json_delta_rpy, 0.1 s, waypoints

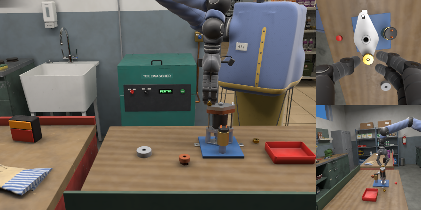R 690 7 215, 0 0 -100, 93 38 0, 32, tips 0 -29 176, 15 26 178, -15 26 179. Base. Camera 1693 437 578, -78 -53 -34, -56 83 -2

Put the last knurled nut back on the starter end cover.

{"arm": {"position": {"x": -7.0, "y": 8.1, "z": 25.5}, "rotation": {"roll": 0.0, "pitch": -0.2, "yaw": 11.3}, "thumb": {"thumb_x": 0.0, "thumb_y": 0.4, "thumb_z": 0.0}, "index": {"index_x": 0.0, "index_y": -0.1, "index_z": -0.3}, "middle": {"middle_x": 0.0, "middle_y": 0.0, "middle_z": -0.1}}, "base": {"forward": 0.5, "left": -0.3, "turn_left": 0.0}}
